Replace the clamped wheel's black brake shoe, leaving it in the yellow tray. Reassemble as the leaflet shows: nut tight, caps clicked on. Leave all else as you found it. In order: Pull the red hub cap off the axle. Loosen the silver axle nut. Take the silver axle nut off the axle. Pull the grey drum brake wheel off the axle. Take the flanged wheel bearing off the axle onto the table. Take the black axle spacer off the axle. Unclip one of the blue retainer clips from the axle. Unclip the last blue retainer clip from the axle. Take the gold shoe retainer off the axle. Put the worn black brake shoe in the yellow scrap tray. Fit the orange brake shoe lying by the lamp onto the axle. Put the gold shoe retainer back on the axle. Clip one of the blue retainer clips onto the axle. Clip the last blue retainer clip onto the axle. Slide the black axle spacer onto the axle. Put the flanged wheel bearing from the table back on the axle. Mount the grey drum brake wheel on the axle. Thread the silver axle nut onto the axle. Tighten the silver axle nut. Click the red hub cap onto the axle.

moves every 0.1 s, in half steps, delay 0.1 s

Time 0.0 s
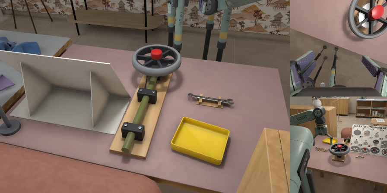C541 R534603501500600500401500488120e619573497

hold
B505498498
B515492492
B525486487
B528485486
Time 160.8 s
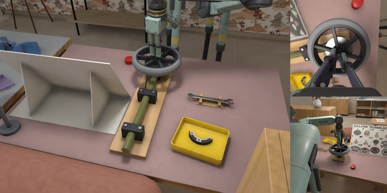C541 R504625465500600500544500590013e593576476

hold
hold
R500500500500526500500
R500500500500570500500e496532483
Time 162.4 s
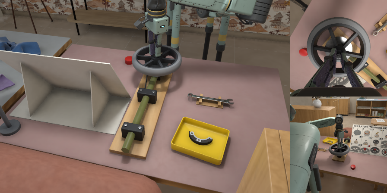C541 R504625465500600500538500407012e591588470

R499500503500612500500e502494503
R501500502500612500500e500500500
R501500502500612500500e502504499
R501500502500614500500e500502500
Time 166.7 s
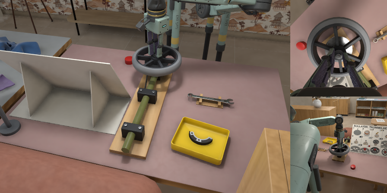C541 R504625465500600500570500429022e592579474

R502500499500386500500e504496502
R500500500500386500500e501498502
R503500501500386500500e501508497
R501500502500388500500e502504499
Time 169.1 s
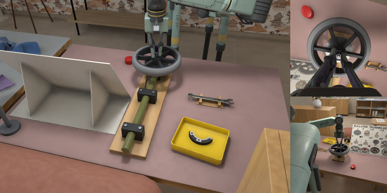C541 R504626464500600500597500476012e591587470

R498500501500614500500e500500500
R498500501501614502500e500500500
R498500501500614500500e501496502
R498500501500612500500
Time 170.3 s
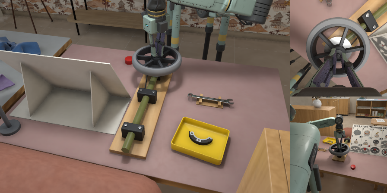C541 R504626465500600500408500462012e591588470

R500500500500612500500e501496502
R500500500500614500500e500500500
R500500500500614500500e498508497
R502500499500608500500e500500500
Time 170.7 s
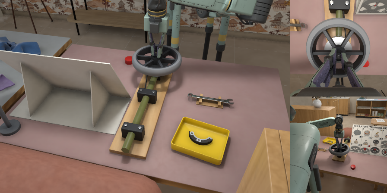C541 R504626465500600500405500533012e592587470

R500500500500594500500
R500500500499574498500
R500500500500542500500
R500500500500514500500
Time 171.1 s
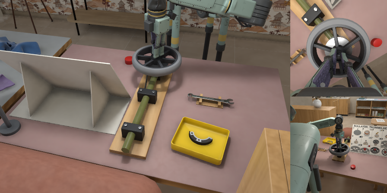C541 R504626465500600500442500582012e591590470

hold
hold
R500500500500500500510
hold
hold
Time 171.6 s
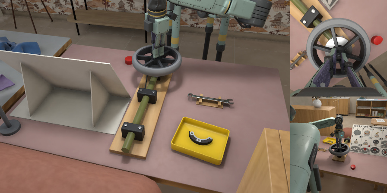C541 R504626465500600500445500583015e591590469

hold
R500500500500476500500
R500500500500432500500
R500498500500398500500e509458518
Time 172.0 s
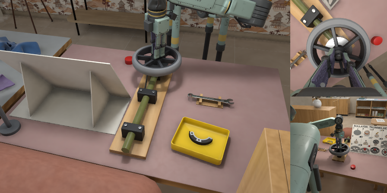C541 R504626465500600500440500580022e591590469

R498498501500388500500
R498500501500388500500
R500500500500386500500e504470514
R500500500500386500500e503488505
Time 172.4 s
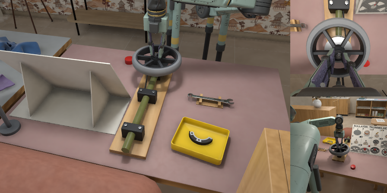C541 R504626465500600500400500503022e592580474

R499500498501388502500e501496502
R499500498500390500500e500498500
R500500500500388500500e498508497
R500500500500388500500e500500500
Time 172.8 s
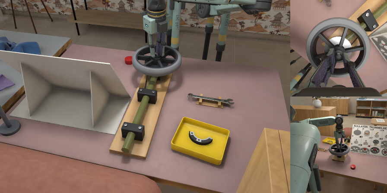C541 R504626465500600500430500429022e592579474

R499500498500386500500e500502500
R499498498500388500500e501496502
R500500500500386500500e500500500
R502500499500388500500e501498502
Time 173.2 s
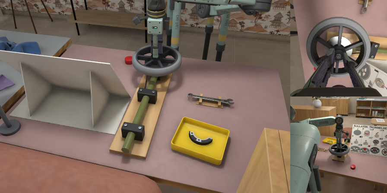C541 R504626465500600500496500400022e592579474

R500500500500388500500e500508496
R502500499500388500500e500498500
R500500500500386500500e500500500
R502500499500388500500e502494503
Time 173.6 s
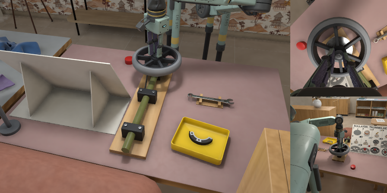C541 R504626465500600500571500429022e593579474

R500500500500388500500e500502500
R502500499500386500500e501496502
R500500500500388500500e500502500
R501500502500386500500e499502498
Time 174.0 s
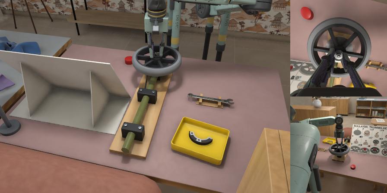C541 R504626464500600500600500504022e593579474

R501502502500386500500e499504498
R500500500500398500500
R500500500500416500500
R500498500500442500478e501482509
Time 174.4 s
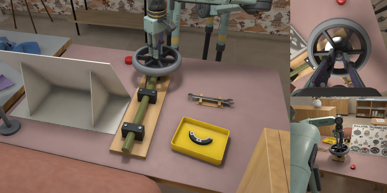C541 R504626465500600500566500575022e593578475

R500500500500474500500
R500500500
hold
hold
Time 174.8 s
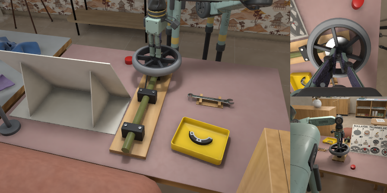C541 R504626465500600500544500590013e593576476

hold
hold
hold
R500500500500524500500
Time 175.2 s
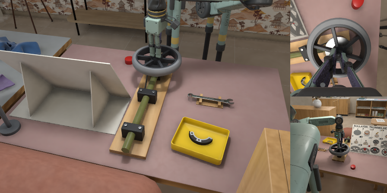C541 R504626465500600500544500590012e593576476

R500500500500566500500
R500500500500598500500
R500500500500606500500
R499500498501606502500
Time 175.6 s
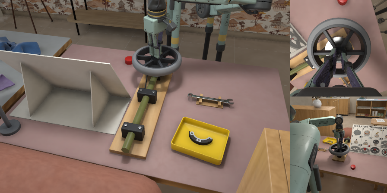C541 R504626465500600500583500556012e592582473

R500500500501608502500e493544481
R498500501500608500500e494530487
R498500501500606500500e498508497
R498500501500608500500
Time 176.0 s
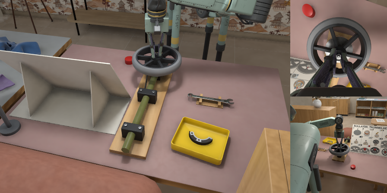C541 R504626464500600500598500481012e591587470

R498500501500608500500e500500500
R498500501500606500500
R498500501500606500500e501494502
R498500501500606500500e501496502
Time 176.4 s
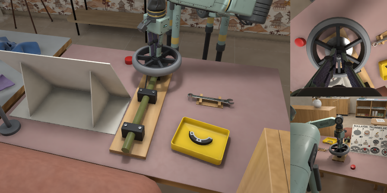C541 R504626465500600500555500417012e591588470

R498500501500610500500e503490505
R498500501500608500500e500500500
R499500503500608500500e500500500
R501500502500608500500e500500500
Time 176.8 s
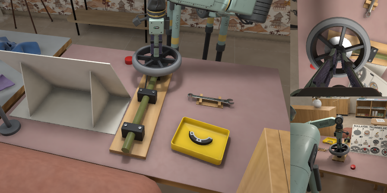C541 R504626465500600500489500401012e591587470

R501500502500608500500e499506498
R501500502500608500500e501496502
R501500502500608500500
R501500502500608500500e500498500
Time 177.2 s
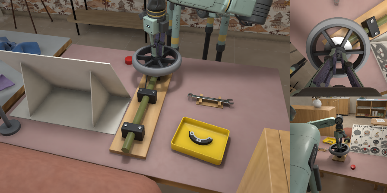C541 R504626465500600500416500446012e591588470

R501500502500608500500e500500500
R501500502500598500500e502492503
R500500500500582500500e500490504
R500500500500568500500
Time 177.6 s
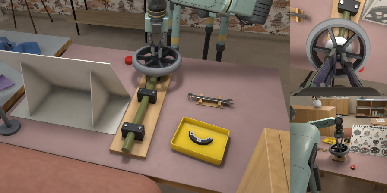C541 R504626465500600500402500518012e592587471

R500500500500566500500
R500500500500568500500e499502498
R500500500499566498500e500486504
R500500500499560498500
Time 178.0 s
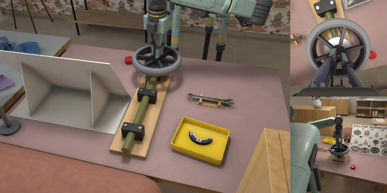C541 R504626465500600500421500561012e592587470

R500500500500552500500
R500500500500536500500
R503500501500518500500
hold
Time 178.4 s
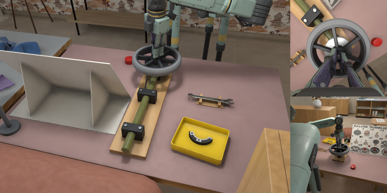C541 R504626465500600500443500582011e591589470

hold
R500500500502502499513
hold
R502500499500502500500
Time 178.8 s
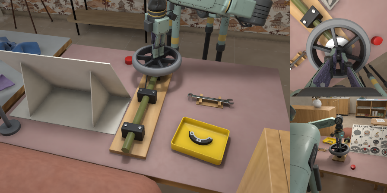C541 R504626465500600500444500583012e591589470

R502500499
R500496500500500500539
R499478503
R494458506
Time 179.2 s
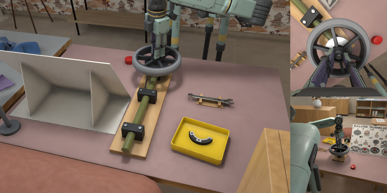C541 R504626465500600500445500583028e591589470

R477454527500496500500
R454464551500494500500
R439480568499494498500
R430498579500494500500
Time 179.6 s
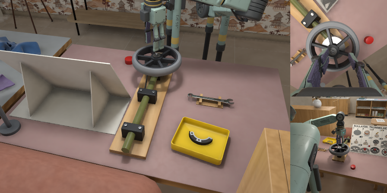C541 R498617472500600500442500582063e582582471

R427518583500492500500e433480503
R430534579500492500500e431486504
R433550574501494502500
R441564567501494502500
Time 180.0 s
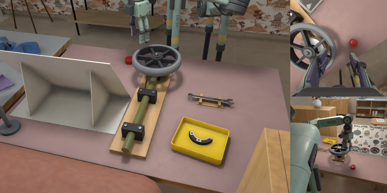C541 R483621489501600499438501578062e567579471

R452584555501492502500
R464594540501492502500
R479584523501494502500
R490570511
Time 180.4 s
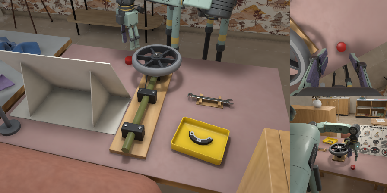C541 R473639500501600500434500575062e558585470

R497544502
R500524500
R500510500
R500502500500498500500
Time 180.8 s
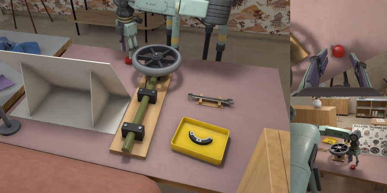C541 R472647500500600500433500575063e557588469

R500500500
hold
R502504499
R502522499
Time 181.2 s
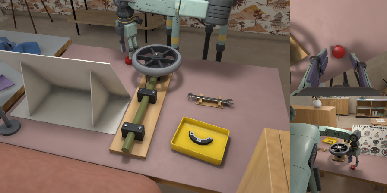C541 R472647501500600500433500574062e557588469

R500540500
R500542500
R501536502500502500460
R500522500500500500460
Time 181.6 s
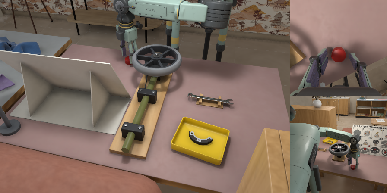C541 R473655500500600500433500574063e557592468

R500508500500500500460
R500500500500500500460
R500500500500500500460
R500500500500500500460
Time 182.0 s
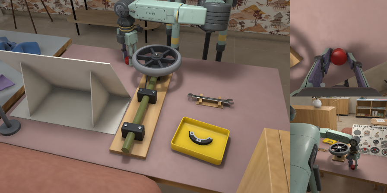C541 R473657501500600500433500574044e557593468

R500500500500500500490
R500500500500500500490
R500500500500500500490
hold
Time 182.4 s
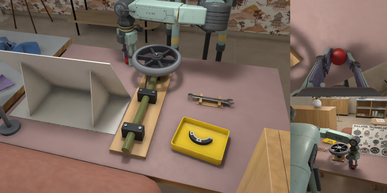C541 R473657501500600500433500574042e557593468

hold
R500470500
R502438496
R506410491
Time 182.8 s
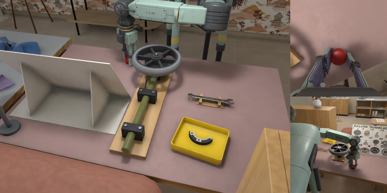C541 R473653500500600500433500574042e557590468

R512400485
R521398474
R532408465
R544420450e553468509
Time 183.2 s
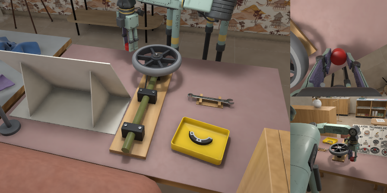C541 R475634497500600500433500574042e561583470

R555434438
R563454428
R566472422
R570490417
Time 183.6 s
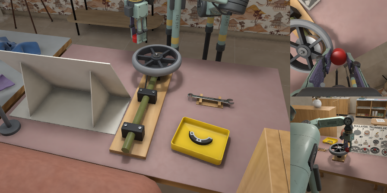C541 R488619483500600500433500574042e577580471

R568504421
R558510434
R542512451
R525510472
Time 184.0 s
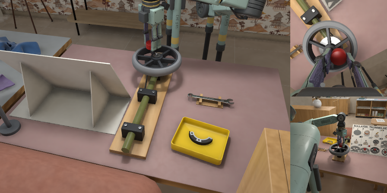C541 R501620467500600501433500574042e589584471

R512506485
R504502495
R502500499
hold
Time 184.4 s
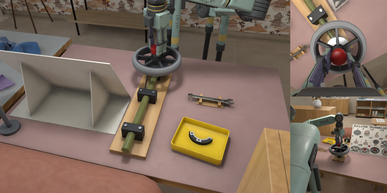C541 R504621465500600500433500574042e590585471

hold
R500510500
R500520500
R500524500
R500524500
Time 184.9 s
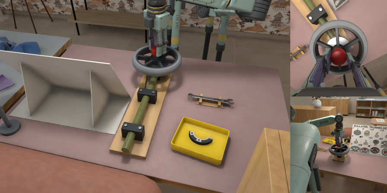C541 R504623465500600500433500574042e591586471

R500524500
R500522500
R500518500
hold
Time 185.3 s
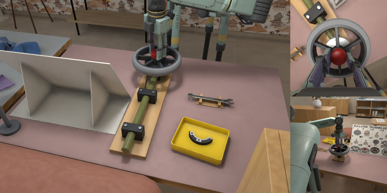C541 R504626465500600500433500574042e591588470

hold
R499512498
R499506498
R499502498
R499498498
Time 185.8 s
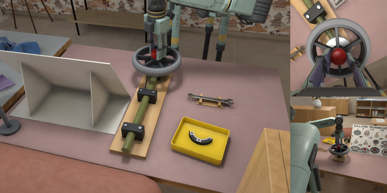C541 R504626465500600500433500574042e591588470

hold
hold
R500498500
R500498500498500501520
hold
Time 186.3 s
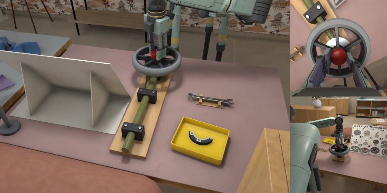C541 R504626465500600500433500574042e591587470

hold
hold
R500500500
hold
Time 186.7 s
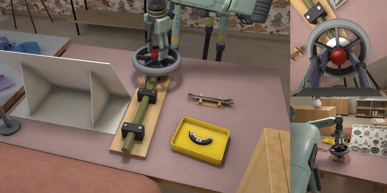C541 R504626465500600500433500574062e591587470

R500490500500500500539
R500470500
R503448505
R510430515
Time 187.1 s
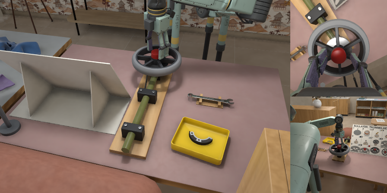C541 R504622465500600500433500574073e591585471

R520428527
R533440543
R534462545
R529478538e525482517
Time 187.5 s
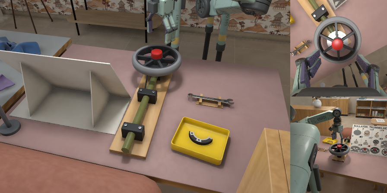C541 R509608472500600499433500574101e595579475

R519490526
R513496516502500499500
R505498508
hold
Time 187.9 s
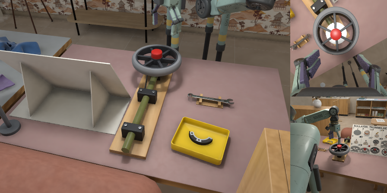C541 R513606477500600500433500574101e597577477

hold
hold
hold
hold
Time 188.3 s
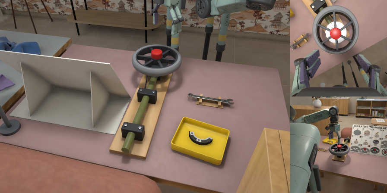C541 R513606477500600500433500574101e597577477

hold
hold
hold
hold
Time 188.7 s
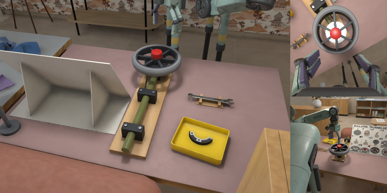C541 R513606477500600500433500574101e597577477

done
